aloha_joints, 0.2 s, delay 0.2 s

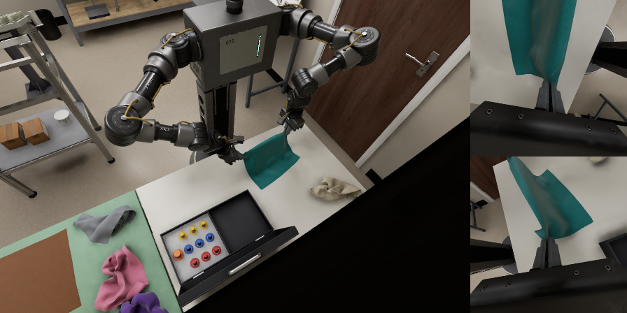R joints 89 51 -115 126 -31 -7 74, 422 -157 945, 10 61 -79, 99 -17 0, 2. L joints 103 12 -116 120 -64 0 106, 412 99 962, 0 0 -100, -100 0 0, 3. Torso joints 791. Base. Camera 896 -499 1835, -46 30 -84, 49 87 5
[1.803, 0.201, -2.017, 2.101, -1.113, 0.003, 1.851, 0.03, 1.547, 0.894, -2.007, 2.201, -0.544, -0.128, 1.291, 0.02, 0.791, 0.000, 0.000, 0.000]

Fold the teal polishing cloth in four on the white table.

[1.793, 0.206, -2.019, 2.074, -1.110, 0.032, 1.829, 0.00, 1.570, 0.853, -2.008, 2.163, -0.587, -0.079, 1.305, 0.00, 0.791, 0.000, 0.000, 0.000]
